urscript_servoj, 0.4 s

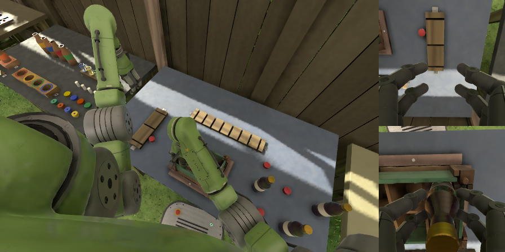R joints -52 -8 48 73 122 146 95, 331 125 119, -1 0 -100, 20 98 0, 43, tips 19 -29 146, 18 29 147, -18 29 147, -18 -29 147. L joints 29 7 89 22 76 -165 -56, 493 424 312, 0 -1 -100, 22 98 -1, 42, tips 19 29 147, 18 -29 147, -18 -29 147, -18 29 146. Torso joints 778. Base. Camera 98 24 810, 49 16 -85, 32 -95 0
servoj([-0.9069, -0.1447, 0.8313, 1.2666, 2.1241, 2.5505, 1.6550]) # right
rq_move(169) # right
set_thumb([0.019, -0.029, 0.146]) # right
set_index([0.018, 0.029, 0.147]) # right
set_middle([-0.018, 0.029, 0.147]) # right
set_ring([-0.018, -0.029, 0.147]) # right
servoj([0.5034, 0.1169, 1.5616, 0.3892, 1.3223, -2.8808, -0.9766]) # left
rq_move(170) # left
set_thumb([0.019, 0.029, 0.147]) # left
set_index([0.018, -0.029, 0.147]) # left
set_middle([-0.018, -0.029, 0.147]) # left
set_ring([-0.018, 0.029, 0.146]) # left
set_torso([0.778])
set_base([0.000, 0.000, 0.0000])

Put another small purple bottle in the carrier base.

servoj([-0.9087, -0.1882, 0.9963, 1.2038, 2.0029, 2.6955, 1.5362]) # right
rq_move(161) # right
set_thumb([0.019, -0.031, 0.146]) # right
set_index([0.018, 0.031, 0.147]) # right
set_middle([-0.018, 0.031, 0.147]) # right
set_ring([-0.018, -0.031, 0.147]) # right
servoj([0.5036, 0.1160, 1.5625, 0.3893, 1.3225, -2.8809, -0.9765]) # left
set_middle([-0.018, -0.029, 0.146]) # left
